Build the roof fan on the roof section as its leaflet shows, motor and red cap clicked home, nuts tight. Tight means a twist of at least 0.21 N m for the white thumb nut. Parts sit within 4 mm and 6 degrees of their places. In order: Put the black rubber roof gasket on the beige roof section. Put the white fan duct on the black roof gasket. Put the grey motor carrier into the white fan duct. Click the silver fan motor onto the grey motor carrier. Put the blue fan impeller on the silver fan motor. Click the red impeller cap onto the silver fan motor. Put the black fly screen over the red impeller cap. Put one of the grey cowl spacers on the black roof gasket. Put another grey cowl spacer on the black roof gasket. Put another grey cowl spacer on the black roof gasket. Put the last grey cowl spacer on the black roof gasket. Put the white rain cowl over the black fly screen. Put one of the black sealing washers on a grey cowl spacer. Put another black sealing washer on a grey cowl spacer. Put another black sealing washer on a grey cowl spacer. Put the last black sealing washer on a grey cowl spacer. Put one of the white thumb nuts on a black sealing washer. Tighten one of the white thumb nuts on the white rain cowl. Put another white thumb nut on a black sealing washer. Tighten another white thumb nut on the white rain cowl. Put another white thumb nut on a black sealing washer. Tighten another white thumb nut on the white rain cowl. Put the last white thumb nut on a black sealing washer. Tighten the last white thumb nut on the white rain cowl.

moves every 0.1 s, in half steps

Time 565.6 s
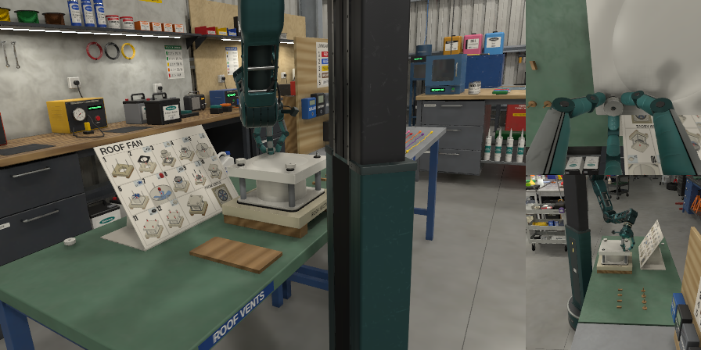C515 R501561556500600499411499455029t500478652i519511652m479512652e494522484

R500500498500406500500t500498500i502501500m499501500
R500500498502406500500t500498500i502501501
R502500500502412502500t500502500i500500501m502499500
R502500500502442500500t500504500i495497501m506496500
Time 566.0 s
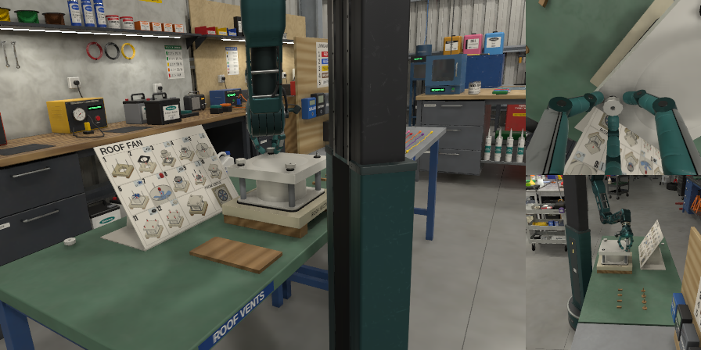C515 R501561556500600499470499405035t500474652i522513652m477513652e499526478

R502500500500482500500i497498500m508495500
R500500498500532500500t500504500i496498500m504498500
R500500498500574500500t500499500m501499499
R500502500500592500500t500510496i487493494m514492493
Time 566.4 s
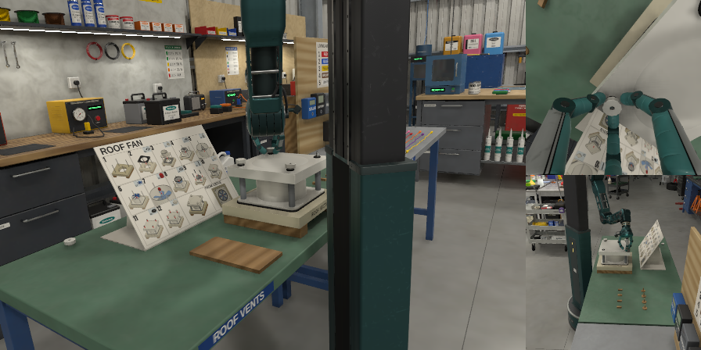C515 R501561556500600500461500408028t500478653i518511652m480511653e498525478

R500502502500594500500t500521489i476486484m526485483
R500500500500594500500t500528484i468482475m534481475
R502498500500594500500i469482477
R502498502498594500500m532481476
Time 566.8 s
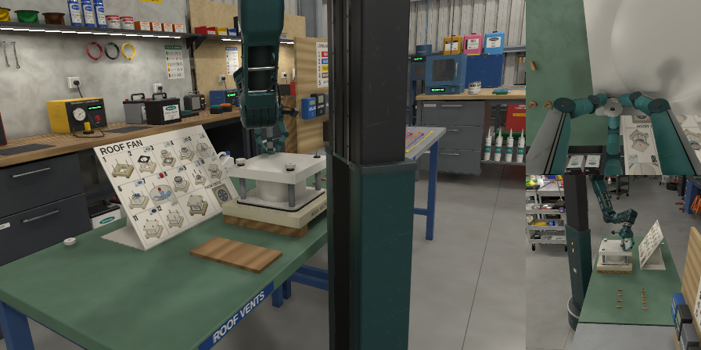C515 R501561556499600500410499456022t500480651i516509651m482510651e494521486

R502498502498590500500t500519490i476486485m526485484
R502496500500558498500t500507497i491495496m509495496
Rt500499500i500500499m499500500
R502498500500468500500t500498500i501500500
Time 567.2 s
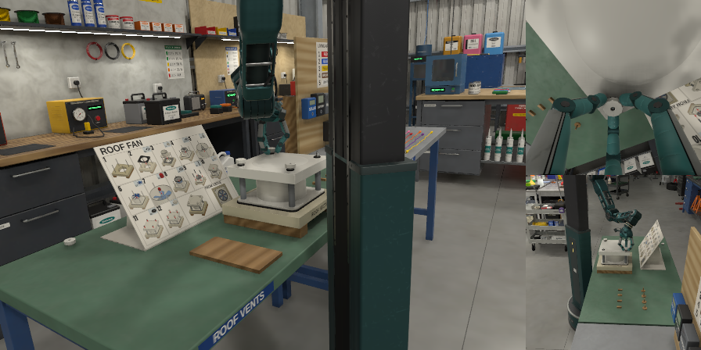C515 R501561556500600501400500507025t500479651i517510652m481511652e493517492

R502498500498426502500t500498500i501500500m499501500
R502500500498408502500t500498500i501500500m498501500
R502500500500404500500t500498500i501501499m498501500
R500500498502404500500m498501500
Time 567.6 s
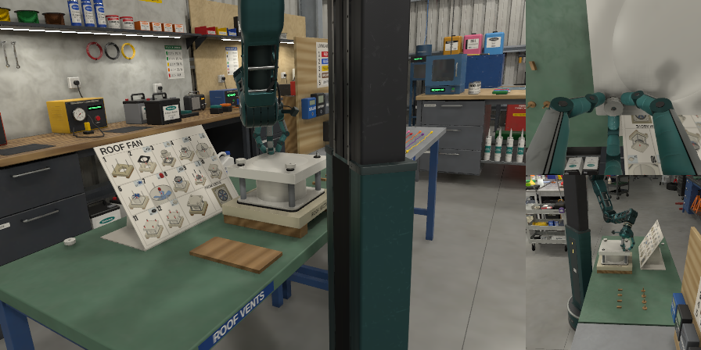C515 R501561556500600499415499447030t500477651i519511652m479512652e495522485

R500500498502406500500
R500502500502406500500t500499500i502501500
R500500500502414500500t500498501i503502501m499501500
R502500500502446500500t500498501i503502501
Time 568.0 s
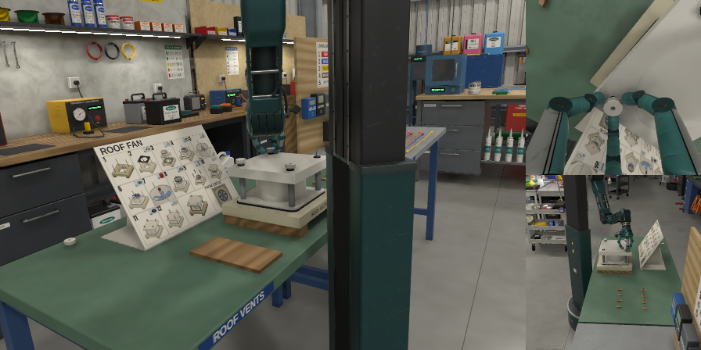C515 R501561556500600500469500405033t500475652i521512651m478513652e498526477

R502500500t500498501
Ri502501501
Rt500499500
Rt500503500i499499501m502499500
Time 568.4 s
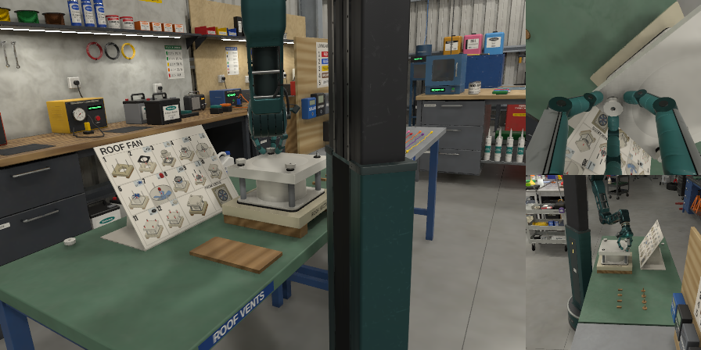C515 R501561556500600500477500403037t500473652i523513652m477513652e499526477

R500500498500496500500t500505500i494496500m504498500
R500500498500500500500i496498500
R500500500498534500500t500505500i495497500m504498500
R500500500498572500500t500505500i496497500m499500500
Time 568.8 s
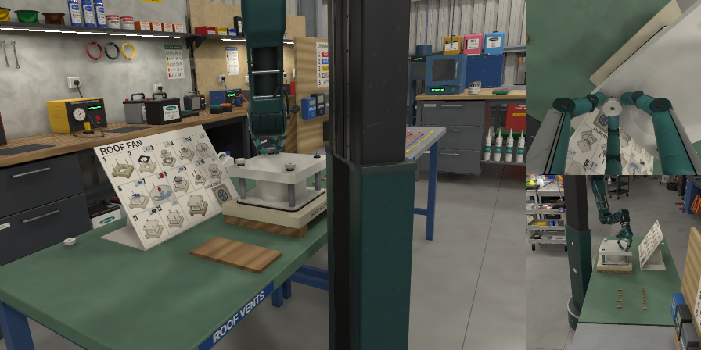C515 R501561556500600500468500405029t500478653i519511652m479512653e498526477

R500500500500590500500t500509496i489494495m511494495
R498500500500594500500t500518490i478487486m524486486
R498500500500596500500t500525484i469482476m533481476
R500498500500594500500i470483477m532482477
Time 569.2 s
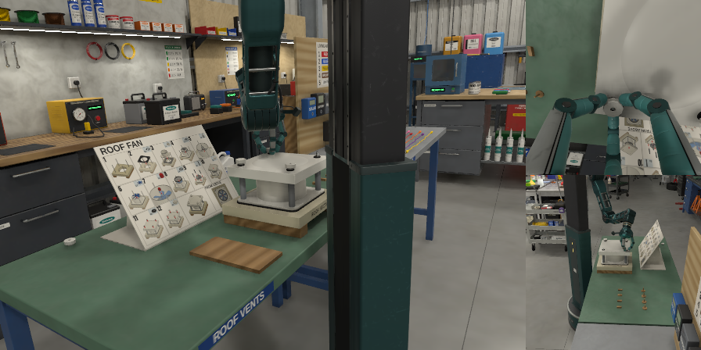C515 R501561556499600500414499448023t500481651i516509652m481511652e495522484

R500498500500594500500t500525486i470483477m532481477
R500498502500588498500t500519490i476486484m525485484
R500496502498558498500t500507497i491495496m509495496
R502496502500518500500t500499500i500500501m499500500
